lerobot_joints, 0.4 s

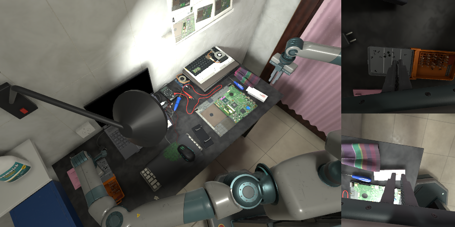R joints 93 40 -95 95 93 -87 -64, 640 -231 148, 0 0 -100, -87 -49 0, 13. L joints 107 98 -121 72 92 -75 -80, 323 842 35, 0 0 -100, -81 -59 0, 4. Torso joints 640. Base. Camera 24 460 1131, 47 -4 -88, -19 -98 -5
{"right_j1.pos": 93.5, "right_j2.pos": 40.0, "right_j3.pos": -95.0, "right_j4.pos": 95.2, "right_j5.pos": 92.5, "right_j6.pos": -87.0, "right_j7.pos": -64.1, "right_grip.pos": 10, "left_j1.pos": 107.1, "left_j2.pos": 98.4, "left_j3.pos": -121.4, "left_j4.pos": 71.8, "left_j5.pos": 92.1, "left_j6.pos": -75.5, "left_j7.pos": -80.3, "left_grip.pos": 3, "t1.pos": 640.4, "forward.pos": 0.0, "left.pos": 0.0, "turn_left.pos": 0.0}

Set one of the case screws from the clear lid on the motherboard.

{"right_j1.pos": 93.5, "right_j2.pos": 40.0, "right_j3.pos": -95.0, "right_j4.pos": 95.2, "right_j5.pos": 92.5, "right_j6.pos": -87.0, "right_j7.pos": -64.1, "right_grip.pos": 10, "left_j1.pos": 104.1, "left_j2.pos": 96.6, "left_j3.pos": -120.1, "left_j4.pos": 68.3, "left_j5.pos": 94.6, "left_j6.pos": -74.4, "left_j7.pos": -43.1, "left_grip.pos": 5, "t1.pos": 640.5, "forward.pos": 0.0, "left.pos": 0.0, "turn_left.pos": 0.0}
